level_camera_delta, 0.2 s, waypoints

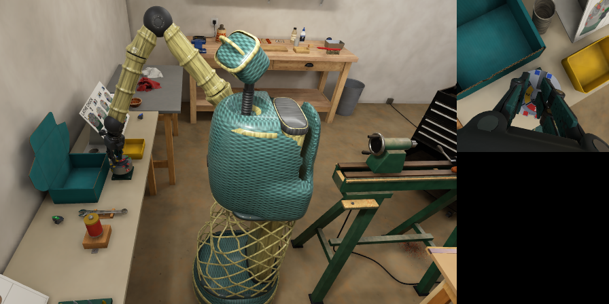R -523 927 1136, -21 96 17, 63 0 78, 24. Base. Camera 1054, 4 61 80, 100 -6 0

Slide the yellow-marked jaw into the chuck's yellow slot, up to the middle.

R502501501500500500499 B500500500
